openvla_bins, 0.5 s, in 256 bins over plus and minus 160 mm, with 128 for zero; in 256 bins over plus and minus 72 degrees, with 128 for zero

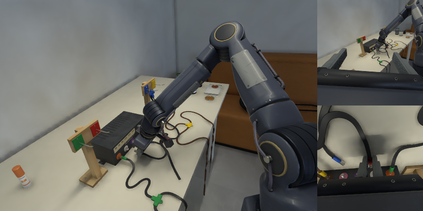R -74 190 715, -29 73 62, -45 46 -76, 10. L 27 185 30, -29 -38 88, 95 -1 31, 110. Camera 1315, -8 -87 -49

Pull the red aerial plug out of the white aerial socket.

138 136 131 128 128 128 58 128 128 128 128 128 128 255
